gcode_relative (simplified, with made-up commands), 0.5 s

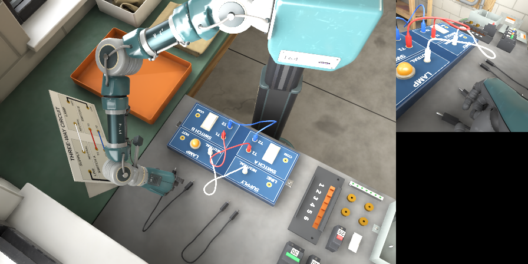R 322 -319 29, -34 6 -94, 14 99 2, 12, tips 17 27 106, 18 65 107, 6 43 74, -10 40 66, -21 39 59. Base. Camera 634 -103 1113, -41 -13 -90, -21 98 -5

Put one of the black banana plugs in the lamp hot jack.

G91 G1 X-4.6 Y1.8 Z-29.0 A-0.1 B0.2 C0.0 S12.0
M100 (thumb) 0.7 -0.6 1.4
M100 (index) 0.2 3.1 1.4
